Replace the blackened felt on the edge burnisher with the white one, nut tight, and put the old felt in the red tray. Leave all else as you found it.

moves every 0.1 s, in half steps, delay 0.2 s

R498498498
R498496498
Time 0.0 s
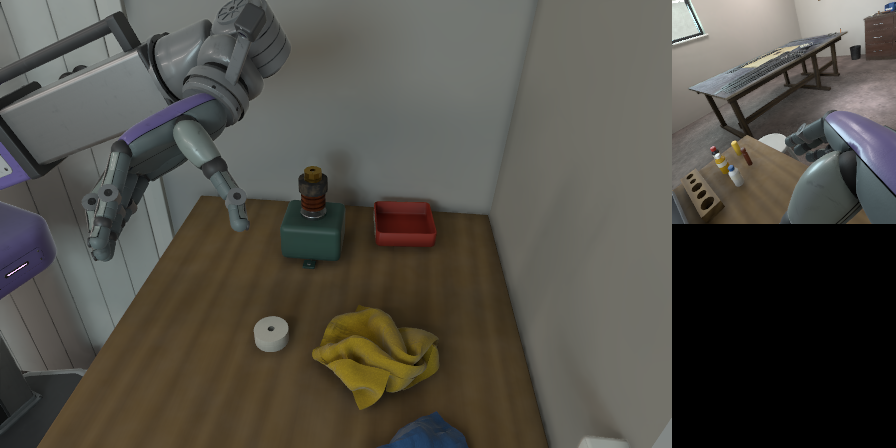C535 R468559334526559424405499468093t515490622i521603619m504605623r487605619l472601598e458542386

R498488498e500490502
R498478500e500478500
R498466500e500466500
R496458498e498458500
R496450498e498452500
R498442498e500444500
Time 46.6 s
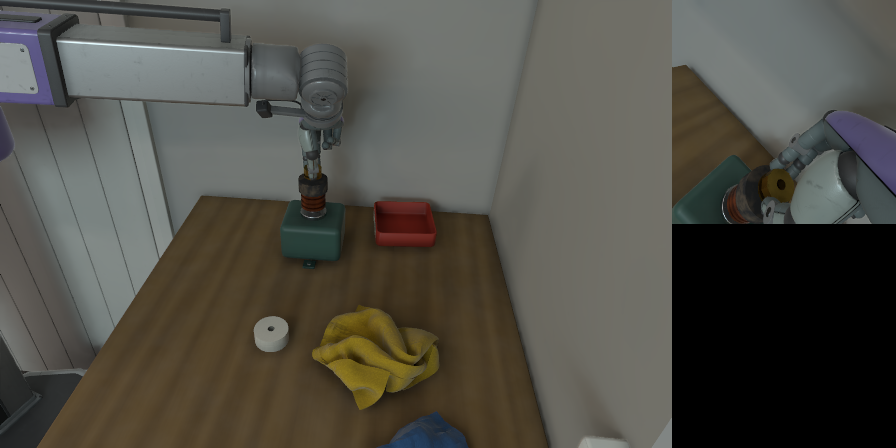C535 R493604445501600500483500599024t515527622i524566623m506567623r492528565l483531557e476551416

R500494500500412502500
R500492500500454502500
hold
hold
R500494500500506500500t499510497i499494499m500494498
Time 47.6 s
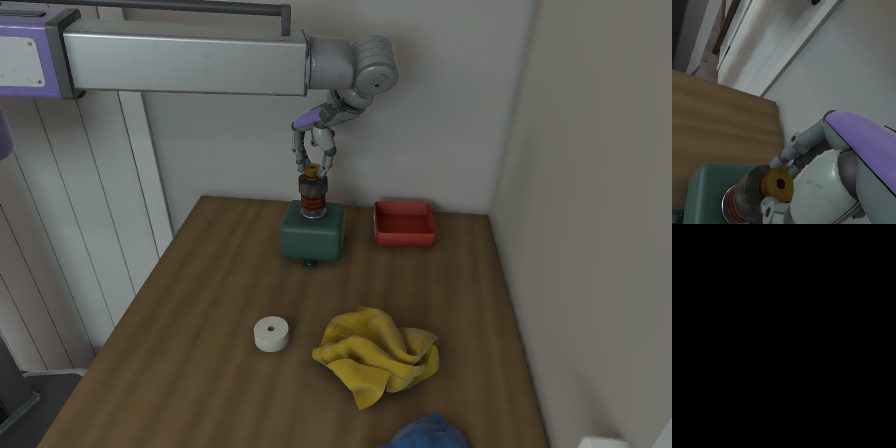C535 R494604445500600500427500568026t515526622i525567623m506568623r492528565l483531557e492551425

R496496498500608500500t500497500i500503500m500503500
R496496498502610500500t501496500i500504500m500503500
R496496500500612498500r500500501l501500501
R498498498500610498500t500499500i500503500r500501505l500500506
R498498498500610498500m500501500l500501510
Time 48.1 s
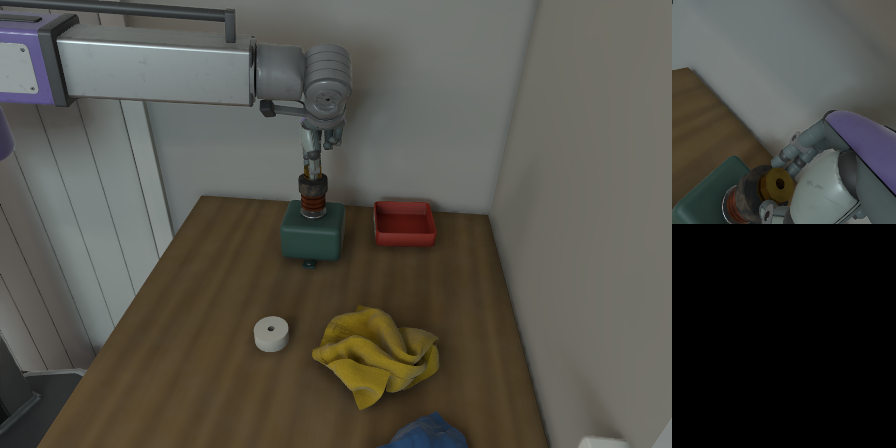C535 R494604445499600500501500600033t515523622i525571623m506571623r492528565l483531556e473551415

R496498498500612498500i499501500r500501504l500500507
R496498500498610498500r499502506
R496498500498610498500r499502506l500500505
R498498500498610498500
R498498500498610498500r500501503l500501502
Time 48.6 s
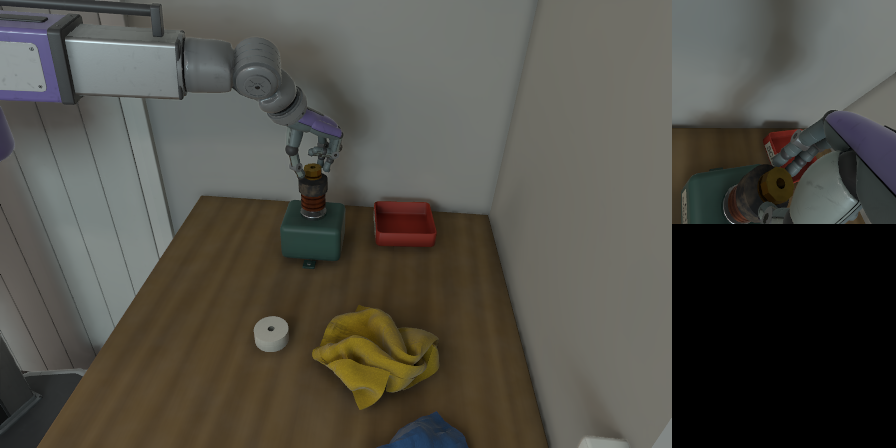C535 R494604445498600500583501556036t515522622i524573623m506573623r492529572l483531564e449551422

R498498500498610498500l500501502
R500496500496612498500l500501502
R500496498496612498500l500501503
R500498498496612500500
R500498498496612500500
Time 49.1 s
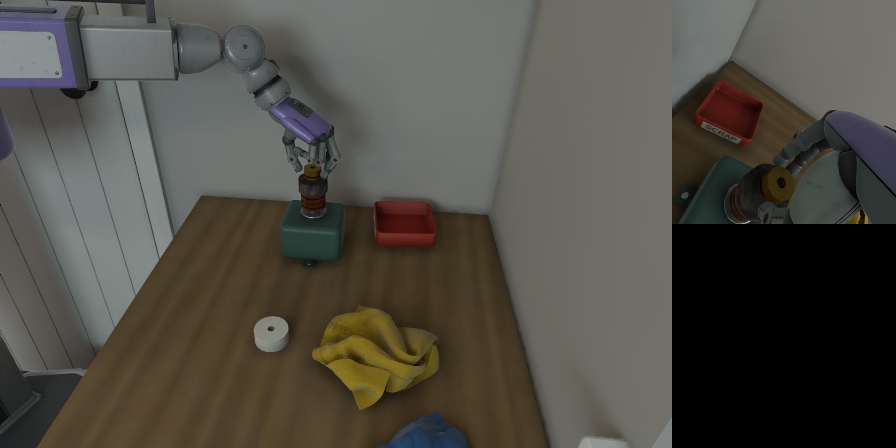C535 R493604445499600502594502465036t515522622i524573623m506573623r492531578l482531569e443550442

R500498500496610502500
R498496500498612502500
R498496498498612502500
R498496498498612502500
R500498498498604502500
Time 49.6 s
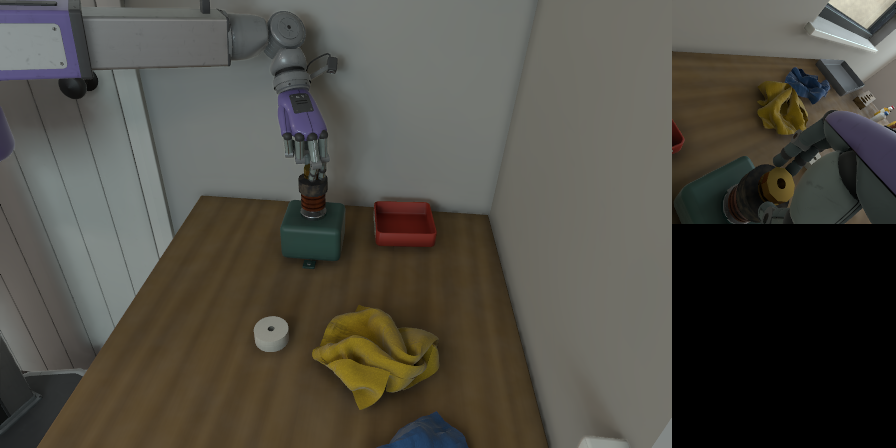C535 R494604445500600501525501403036t515522622i524573623m506573623r492531578l482532570e460551460

R500496500498568504500
hold
hold
hold
R498498498
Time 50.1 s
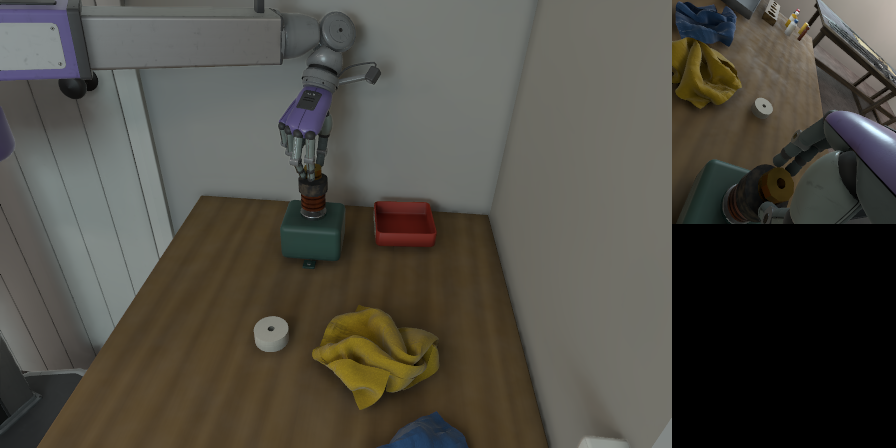C535 R494603445500600500458500409036t515522622i524573623m506573623r492531578l482532570e479551462

R498498498500496500500t500503500i500495500m500497500
R498498498500488500500t500507500i500493500m500493500
R498498498500472498500t500510500i500493500m500490500
R498498498500452498500t500501500i500493499m500495500
R496498498500428500500t500502499i500496499m500499499
